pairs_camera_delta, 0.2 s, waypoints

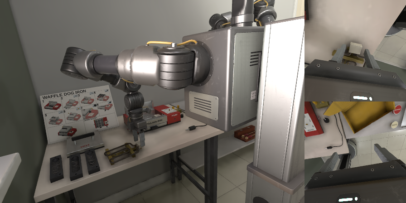R 396 -201 1082, 9 96 27, 87 -21 45, 110. L -64 196 833, 9 96 27, 55 18 -81, 56. Base. Camera 452, -9 -96 -27

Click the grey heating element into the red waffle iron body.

R: position x=+0 y=+0 z=+0 | L: position x=+1 y=+10 z=+3 rotation rx=+0.1 ry=+0.0 rz=+0.0 | base forward=+0 left=+0 turn_left=+0.0
